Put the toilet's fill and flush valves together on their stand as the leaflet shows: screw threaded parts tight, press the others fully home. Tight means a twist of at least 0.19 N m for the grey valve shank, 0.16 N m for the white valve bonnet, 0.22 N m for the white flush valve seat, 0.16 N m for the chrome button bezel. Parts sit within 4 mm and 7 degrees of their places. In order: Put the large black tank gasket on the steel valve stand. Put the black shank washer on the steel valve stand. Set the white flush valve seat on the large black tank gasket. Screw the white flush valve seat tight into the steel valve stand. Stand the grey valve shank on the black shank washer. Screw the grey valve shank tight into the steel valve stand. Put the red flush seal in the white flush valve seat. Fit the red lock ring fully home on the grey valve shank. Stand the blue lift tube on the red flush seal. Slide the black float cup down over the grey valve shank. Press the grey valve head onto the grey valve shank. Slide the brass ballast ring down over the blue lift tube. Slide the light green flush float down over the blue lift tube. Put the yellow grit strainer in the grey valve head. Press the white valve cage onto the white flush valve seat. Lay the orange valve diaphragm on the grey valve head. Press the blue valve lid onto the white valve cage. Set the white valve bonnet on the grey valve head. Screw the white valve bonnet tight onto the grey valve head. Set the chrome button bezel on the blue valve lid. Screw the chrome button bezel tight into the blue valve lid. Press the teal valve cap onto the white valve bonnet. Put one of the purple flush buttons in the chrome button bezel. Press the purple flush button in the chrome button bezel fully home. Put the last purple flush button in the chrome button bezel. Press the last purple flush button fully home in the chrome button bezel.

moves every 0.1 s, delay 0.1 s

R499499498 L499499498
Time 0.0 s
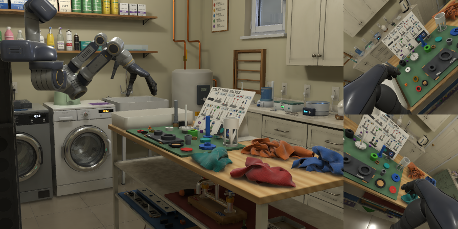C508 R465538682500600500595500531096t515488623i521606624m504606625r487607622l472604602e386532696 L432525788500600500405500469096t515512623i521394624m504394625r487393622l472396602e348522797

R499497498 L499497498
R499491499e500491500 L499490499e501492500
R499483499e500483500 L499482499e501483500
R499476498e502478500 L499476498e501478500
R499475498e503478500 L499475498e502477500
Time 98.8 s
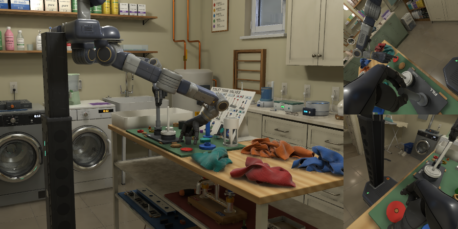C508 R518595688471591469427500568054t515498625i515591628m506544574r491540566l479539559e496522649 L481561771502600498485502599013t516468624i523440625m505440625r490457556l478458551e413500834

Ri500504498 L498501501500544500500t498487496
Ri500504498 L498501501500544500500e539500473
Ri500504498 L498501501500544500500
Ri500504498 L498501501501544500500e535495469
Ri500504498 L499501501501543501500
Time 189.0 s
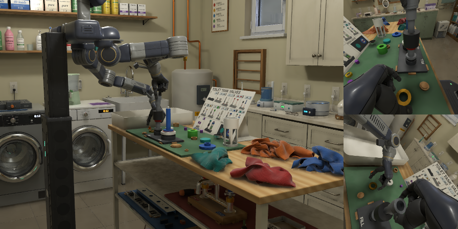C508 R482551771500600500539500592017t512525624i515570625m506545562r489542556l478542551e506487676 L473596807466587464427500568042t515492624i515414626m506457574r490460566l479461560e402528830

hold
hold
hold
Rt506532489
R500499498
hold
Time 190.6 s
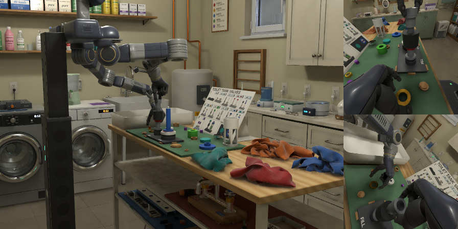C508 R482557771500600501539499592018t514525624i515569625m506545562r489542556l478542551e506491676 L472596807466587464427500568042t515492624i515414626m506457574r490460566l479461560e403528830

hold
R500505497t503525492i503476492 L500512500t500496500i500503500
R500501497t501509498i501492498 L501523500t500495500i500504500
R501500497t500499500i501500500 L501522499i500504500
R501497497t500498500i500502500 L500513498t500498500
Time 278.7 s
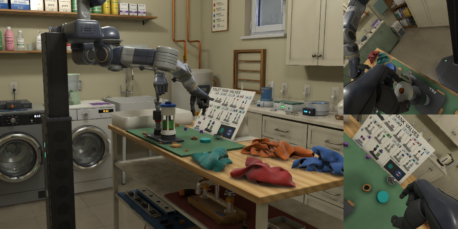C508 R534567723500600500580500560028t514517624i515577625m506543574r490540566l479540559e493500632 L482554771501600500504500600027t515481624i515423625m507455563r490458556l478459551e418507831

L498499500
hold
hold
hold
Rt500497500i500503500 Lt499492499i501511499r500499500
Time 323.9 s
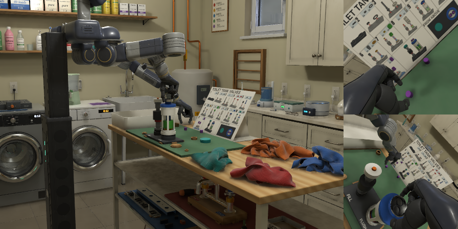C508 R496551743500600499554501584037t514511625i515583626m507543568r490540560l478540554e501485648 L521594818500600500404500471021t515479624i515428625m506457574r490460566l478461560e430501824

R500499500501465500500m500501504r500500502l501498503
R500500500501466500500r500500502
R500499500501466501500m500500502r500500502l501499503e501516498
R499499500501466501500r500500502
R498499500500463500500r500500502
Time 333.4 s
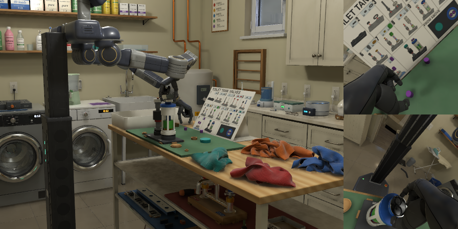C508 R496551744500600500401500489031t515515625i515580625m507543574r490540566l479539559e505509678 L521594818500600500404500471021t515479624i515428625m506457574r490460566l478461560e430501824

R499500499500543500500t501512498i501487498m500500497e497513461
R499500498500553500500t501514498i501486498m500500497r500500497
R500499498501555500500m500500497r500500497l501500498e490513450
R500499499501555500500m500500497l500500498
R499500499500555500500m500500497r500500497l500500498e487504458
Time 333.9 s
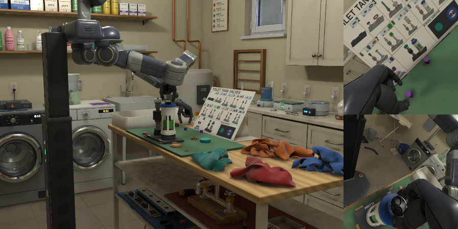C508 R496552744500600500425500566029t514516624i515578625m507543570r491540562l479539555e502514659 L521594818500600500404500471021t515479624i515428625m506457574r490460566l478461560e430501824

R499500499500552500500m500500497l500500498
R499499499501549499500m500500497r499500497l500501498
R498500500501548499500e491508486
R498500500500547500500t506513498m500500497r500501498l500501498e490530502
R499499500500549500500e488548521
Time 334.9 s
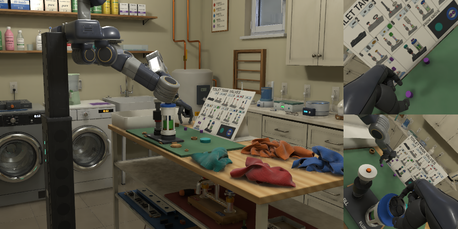C508 R496551743500600501569499572029t511516624i516576625m507544563r490542556l478541551e493531653 L522594818500600500404500471021t515479624i515428625m506457574r490460566l478461560e430501824

hold
R497500501499508500500
R497500501499524500500
R496500502500537500500t510513498i500489498r500501500
R496501503500542500500e510495546
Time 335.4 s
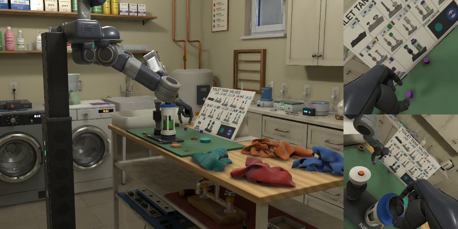C508 R497551743500600500584500554029t512516625i515576625m507545563r490542556l478541551e494531658 L522594818500600500404500471021t515479624i515428625m506457574r490460566l478461560e430501824

R497500503499534500500e512486538
R498499502499518500500
R499500499499506500500
Rt502514498
hold
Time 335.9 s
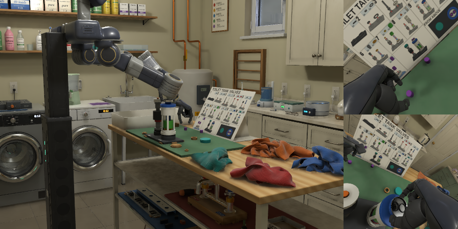C508 R496552744500600500598500518030t519516624i514576625m507545563r490543556l478541551e498529672 L521594818500600499404500471021t515479624i515428625m506457574r490460566l478461560e430501824

R499500498500502500500t499516498i501486498e502495500
R499500498500505500500t499516497e503492503
R499500498499508500500e505489507
R499500498499509500500t500516497e508482507
R500500497500509500500e509477505
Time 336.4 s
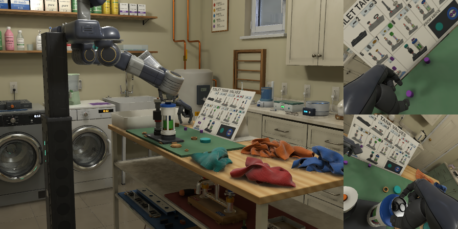C508 R496552744500600500599500510029t516517624i515577625m507545563r490543556l478541551e499526674 L521594818500600499404500471021t515479624i515428625m506457574r490460566l478461560e430501824

R500500497500509500500i501485497e508477506
R500500497499510500500e508477507
R500500497499510501500e506478508
R499500496499508501500t505516498e504483506
R499499496500505500500
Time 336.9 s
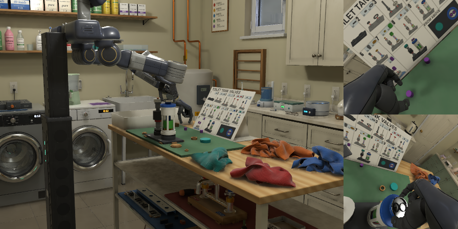C508 R496552745500600500600500494029t514516624i516576625m507545563r490543556l478541551e503514677 L521594818500600499404500471021t515479624i515428625m506457574r490460566l478461560e430501824

hold
hold
R499499498500500500500
hold
hold
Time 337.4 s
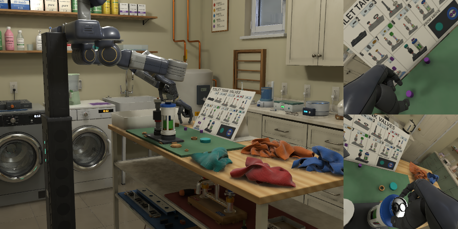C508 R496551745500600501600500493029t515516624i515576625m507545563r490543556l478541551e504512678 L521594818500600499404500471021t515479624i515428625m506457574r490460566l478461560e430501824

hold
R499499499500500500500
hold
hold
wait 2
R499499498t502508499i500493499
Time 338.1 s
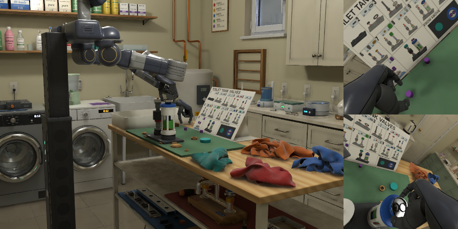C508 R496551745500600501600500493029t515516624i515576625m507545563r490543556l478541551e504512678 L521594818500600500404500471021t515479624i515428625m506457574r490460566l478461560e430501824

R499500496499502500500t499500500i500500501e501494501
Rt500498500i500501500e502492500
Rt500497500i500502500
Rt500497500i500503500
Rt500493500i500508500m500499503r500499502l500499501
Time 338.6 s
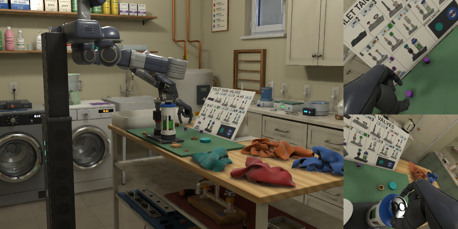C508 R496552744500600500600500491034t515513624i515579625m507545563r490543556l478541551e504510678 L521594818500600500404500471021t515479624i515428625m506457574r490460566l478461560e430501824

Rt500489500i500511500m500499507r500500504l501498505
Rt500491500m500498507r500499504l500499504
Rm500499507r500497504l500499503
R499499499m500500505r500498504l500499504
Rr500499505l501499504
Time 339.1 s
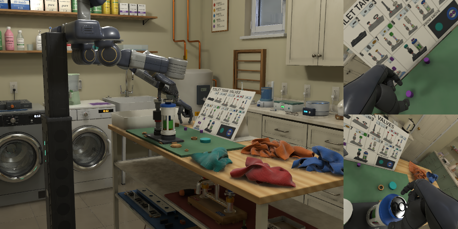C508 R496552744500600500600500491049t515503625i515590626m507543572r490541561l478540555e504510678 L521594818500600500404500471021t515479624i515428625m506457574r490460566l478461560e430501824

R499498499l501500504e501494500
R499488499r500500502e503481501
R499473499500499500500r500500501e505466499
R507466499500494500500e505454489
R522470497500489500500e502453472
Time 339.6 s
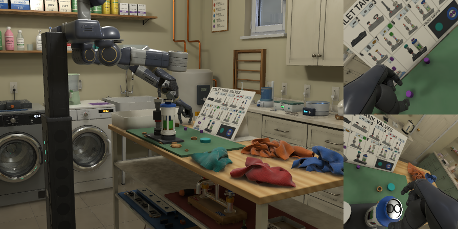C508 R496544744500600500600500493050t515502625i515590625m507544574r490540566l479539560e505502678 L521594818500600499404500471021t515479624i515428625m506457574r490460566l478461560e430501824

R535486494500484500500e498469460
R541507493500480501500
R542523493500477501500
R541531493501475500500
R538534494501474499500
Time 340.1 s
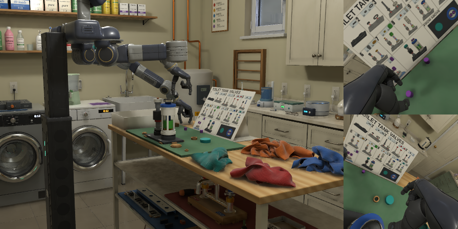C508 R516545741499600499596501528050t515502625i515590625m507544574r490540566l479539560e505491658 L521594818500600500404500471021t515479624i515428625m506457574r490460566l478461560e430501824

R534536495501473499500
R531539495501472499500
R530541495501472500500
R528543496501474500500e495520495
R525545496501476499500e497521502
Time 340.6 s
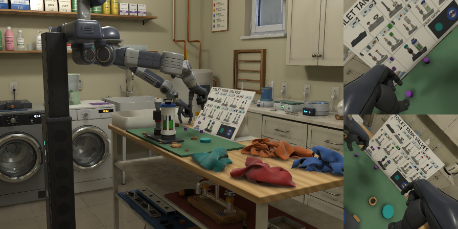C508 R535565738499600499570501571050t515502625i515590625m507544574r490540566l479539560e499504643 L521594818500600500404500471021t515479624i515428625m506457574r490460566l478461560e430501824

R521547497501478499500e498526508
R516549498500480500500
R510545499500484500500
R504538499501490499500
R500526499
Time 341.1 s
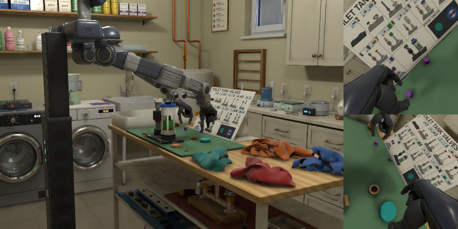C508 R545590737499600500541501591050t515502625i515590625m507544574r490540566l479539560e498518647 L522594818500600500404500471021t515479624i515428625m506457574r490460566l478461560e430501824

R499511499500499499500
hold
hold
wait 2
R498498500
hold
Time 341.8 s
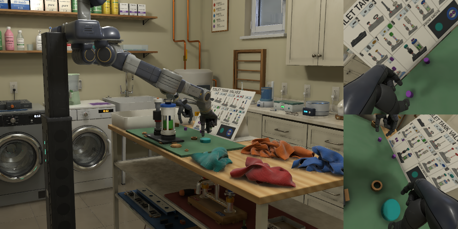C508 R545595737500600500539500592050t515502625i515590625m507544574r490540566l479539560e496523649 L521594818500600500404500471021t515479624i515428625m506457574r490460566l478461560e430501824

hold
R499499500
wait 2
R498512499t500504500i500495500e500505505
R497523498e498511507
R497521498t500504500
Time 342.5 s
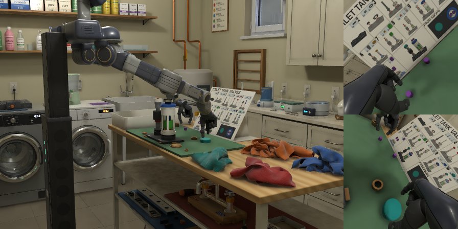C508 R544598737500600500539500592047t515504625i515588626m507544574r490540566l479539560e496523649 L521594818500600500404500471021t515479624i515428625m506457574r490460566l478461560e430501824

R498513499t500501500i500499500
Rt500505500i500494500m500500499r500500499l500500499
R498501500t500502500i500499500m499500501r500500501l501500500
Rt500505500i500495500m499500500r500500499l500500499
Rt500499500i500503500m500500501r500500501l500500501
Rt500502500i500496500
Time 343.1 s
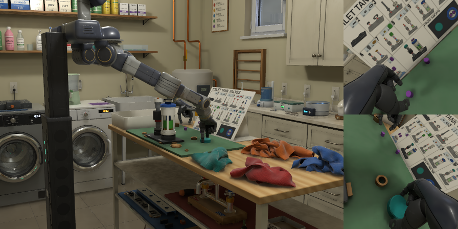C508 R544603737500600500539500592038t515510625i515582626m506544574r490540566l479539559e495527650 L521594818500600500404500471021t515479624i515428625m506457574r490460566l478461560e430501824

Rt500504500i500495500
Rt500504500i500495500
Rt500504500i500495500
Rt500505499i500493499r500500499l500500499
Rt501518498i502482497m500500497r500500497l501500497
Rt502529494i503471493
Rt503532493i504470492m500500497r500500497
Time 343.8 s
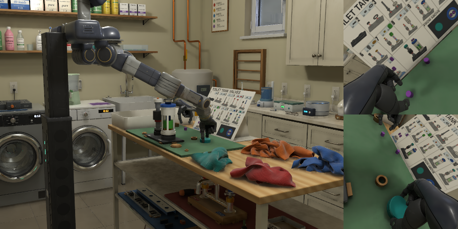C508 R544603737500600500539500592033t515513624i515577625m506544573r490540565l479539558e495527650 L521594818500600500404500471021t515479624i515428625m506457574r490460566l478461560e430501824

Rt503534492i504468491m500500497r500500497l501500497
Rm500500497
Rm500500497r500500497
Rm500500497r500500497l500500498
hold
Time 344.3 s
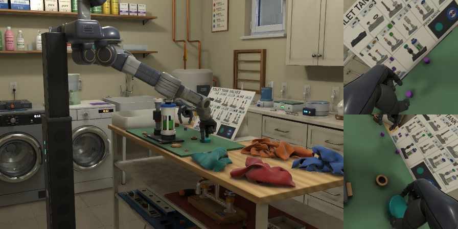C508 R544603737500600500539500592032t515514624i516577625m506544568r490540561l479539555e495527650 L521594818500600500404500471021t515479624i515428625m506457574r490460566l478461560e430501824

R498496500m500500497r500501497l500500498
R498480501
R497462501m500500497l500501498e507479493
R494451502e508472491
R489448505m500501498r499501499l500501499e508470493
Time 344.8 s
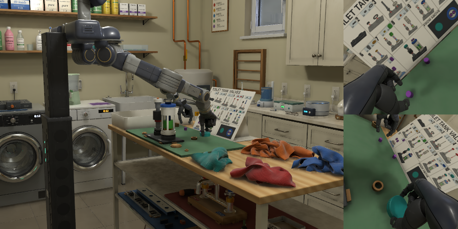C508 R544592737500600500539500592032t515514624i516577625m507544564r490541557l479540552e496522648 L521594818500600500404500471021t515479624i515428625m506457574r490460566l478461560e430501824

R484447508e507470495
R479449511e506471497
R475451513r500502499l500501500e506473501
R471454515e506473504
R467458517e506474508
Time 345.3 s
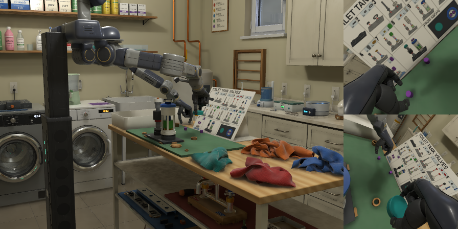C508 R533565743501600500539500592032t515514624i516577625m506545563r490543556l478541551e499506644 L521594818500600500404500471021t515479624i515428625m506457574r490460566l478461560e430501824

R464461519e506476512
R461465521e506477514
R458469522e506477519
R456473523e506479522
R455476524e506483527
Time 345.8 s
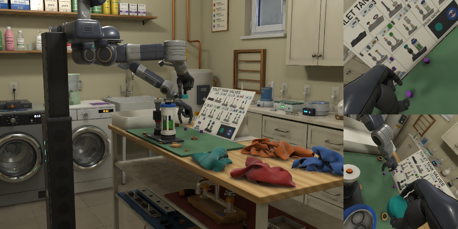C508 R513546754501600500539500592032t515514624i516577625m506545563r490543556l478541551e502492650 L521594818500600500404500471021t515479624i515428625m506457574r490460566l478461560e430501824

R454481525e506486530
R452487526e505488536
R452496526e504493540
R454506524e503498539
R468518516e501505531
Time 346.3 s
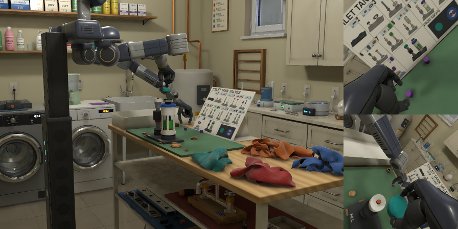C508 R488540768500600500539500592032t515514624i516577625m506545563r490543556l478541551e505484667 L521594818500600500404500471021t515479624i515428625m506457574r490460566l478461560e430501824

R483524508e501510518
R493516502e501509507
R498505499
hold
hold
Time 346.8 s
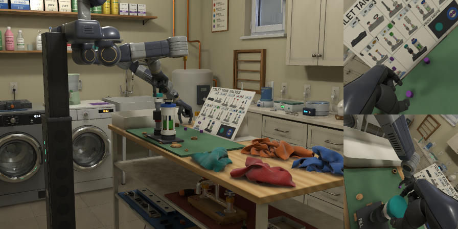C508 R482547772500600500539500592032t515514624i516577625m506545563r490543556l478541551e506486676 L521594818500600500404500471021t515479624i515428625m506457574r490460566l478461560e430501824

hold
hold
R499503499
R499507498
R499510498
R499511499
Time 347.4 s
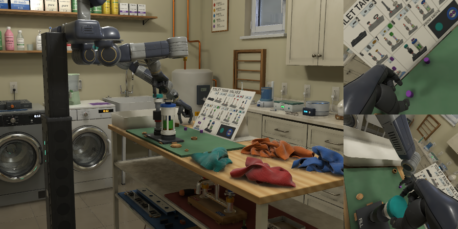C508 R482549771500600500539500592032t515514624i516577625m506545563r490543556l478541551e506488676 L521594818500600500404500471021t515479624i515428625m506457574r490460566l478461560e430501824

R499511499
R499512499
R499508499
hold
hold
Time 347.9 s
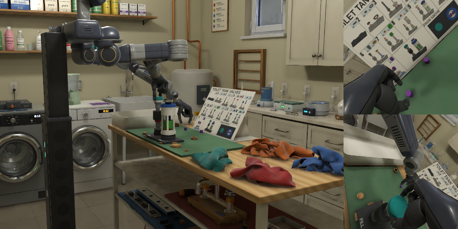C508 R482552771500600501539499592032t515514624i515577625m506545563r490543556l478541551e506490676 L521594818500600500404500471021t515479624i515428625m506457574r490460566l478461560e430501824

R500502498t502517498i501483497 L500512499t500495500i500504500
R500499498t500501500i500500501 L500523499
R500498498t500498500i500501500 L499522500t500495500i500504500
R500496498t500497500i501502500 L499512500i500503500l501500499
R499485499t500497500i500503500e500490498 L499504498t501489497i501511497m500499499r500500498l501500498
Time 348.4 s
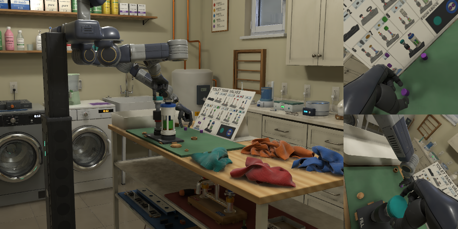C508 R482552771500600500539500592035t515512624i515579626m506545563r490543556l478541551e506490676 L521601818500600499404500471015t515474624i515431625m506457574r490460566l478461560e431507822

R498476499t500493500i500507500m500499503r500499502l500500502e499485499 Lt500497499i500504499m500499501r500500499l500500499
R498482499t500493500i500509500m500499507r500500504l500499504e499490500 Lt501488497i501512497m500500498r500500498l500500498
Rt500495500m500498507r500499504l500499503e500497499 L498500499t500502501i500499501m500500501r500500501l500500501
Rt500499500i500503500m500499507r500497504l501498505 Lt500496499i500504499m500500498r500499498l500500499
Rm500500505r500498504l501500503 Li501504499m500500497r500500497l501500497
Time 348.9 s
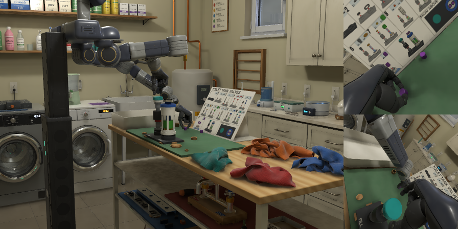C508 R482545771500600500539500592046t515504624i516588626m506543569r490543559l478541554e505486676 L521603818500600500404500471005t515467623i516438624m506457573r490460565l479461558e431508822

Rr500500503 Lt500498499i500502499l501499497
Rr500501503l500500502 Lt500498500i500502500m500500497r500500497l501499497
R498500498m500500501r500500502 L498498499t500500501i499500500m500500497r500500497l500499498
Lr500499498
Rr500499501
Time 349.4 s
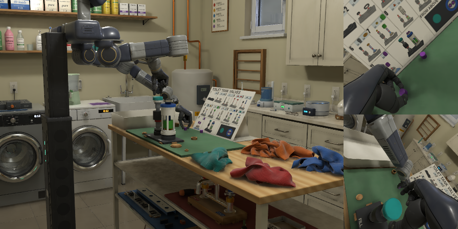C508 R482545771500600500539500592046t515505624i515589626m506543574r490541564l478540559e505485676 L521603818500600500404500471006t515468623i516438624m506456569r490460561l479460555e431508822

Rr500499501l501500501 Li500500501m500500501r500499501l500500501
Lm500500502r500500502
Lt500501500l500501502
Lt500497499i500504499m500500502
Lt500492498i501509497m500499499r500499499l501500499
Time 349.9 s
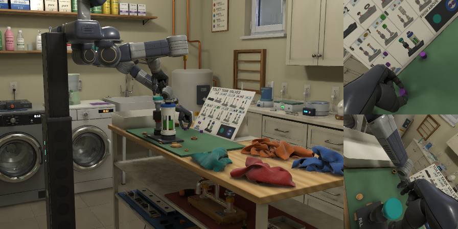C508 R482545771500600500539500592046t515505624i515589626m506543574r490540566l479539560e505486676 L521602818500600500404500471007t515468624i515437625m506457569r490459561l478460555e431508822

Lm500500497r500500497l501499498
hold
Lt501493498m500500497r500500497l500499498
Lm500500497l500500498
Lt501492498r499499498l500499498
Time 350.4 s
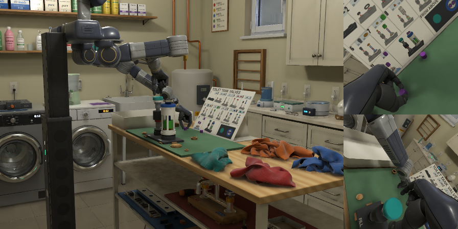C508 R482545771500600500539500592046t515505624i515589626m506543574r490540566l479539560e505486676 L521602818500600500404500471004t515467624i516439624m506456566r490459559l479459554e431508822

R501491495 Lm500499498l500499498
R505477489500499500500
R510470478 L498490498t501493498m500499499r500499499
R516473465500499500500e495489456 L497473496e495488507
R521479456500498500500e491494446 L495460489e491479510
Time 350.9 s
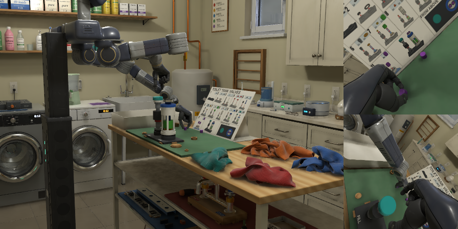C508 R484537766500600500539500592046t515505624i515589626m506543574r490540566l479539560e505482669 L521601818500600499404500471004t515466624i516439625m506455563r490458557l478458551e430507822

R523483453500498500500e487500443 L492455480e492473508
R523487452500498501500e483506445 L490456473e495470507
R523490452500498501500e480511448 L488459469e497471502
R523492453499497500500e478515452 L486463466e499474500
R523494453499497500500e475516457 L486465464e500475498
